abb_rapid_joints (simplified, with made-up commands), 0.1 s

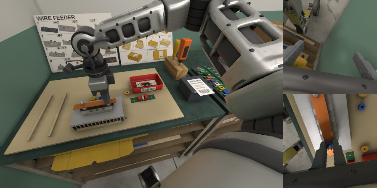R joints 111 24 -111 101 -73 75 -1, 419 -66 107, 0 0 -100, 95 -30 0, 15. L joints 132 -2 47 142 33 79 29, 20 375 246, 0 0 -100, 0 100 0, 110. Torso joints 283. Base. Head -30 45. Camera 110 -41 409, 61 -36 -70, -51 -86 0
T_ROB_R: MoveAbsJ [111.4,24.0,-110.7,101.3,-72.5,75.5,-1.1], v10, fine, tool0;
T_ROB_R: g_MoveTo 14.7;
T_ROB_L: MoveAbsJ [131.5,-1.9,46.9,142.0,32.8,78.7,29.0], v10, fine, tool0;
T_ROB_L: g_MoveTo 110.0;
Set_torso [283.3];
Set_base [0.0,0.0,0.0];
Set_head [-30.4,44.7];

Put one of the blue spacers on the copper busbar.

T_ROB_R: MoveAbsJ [111.1,23.9,-110.9,101.3,-72.9,75.2,-1.0], v30, fine, tool0;
T_ROB_R: g_MoveTo 0.2;
